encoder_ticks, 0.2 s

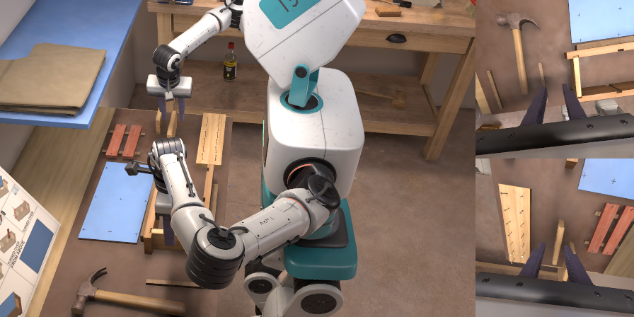R joints 112 55 -113 113 -87 94 -34, 415 -319 968, -2 -26 -97, 100 -1 -2, 44. L joints 115 50 -105 125 106 -85 71, 358 189 1000, 0 0 -100, -2 -100 0, 36. Torso joints 369. Base. Camera 235 1003 1974, -2 -75 -66, -100 -3 6
3328,2670,761,3331,1054,3116,1658,44,3358,2619,854,3467,3249,1083,2853,36,369,0,0,2048

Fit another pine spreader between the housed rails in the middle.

3325,2670,760,3313,1043,3113,1640,44,3358,2619,853,3468,3249,1083,2853,36,369,0,0,2048
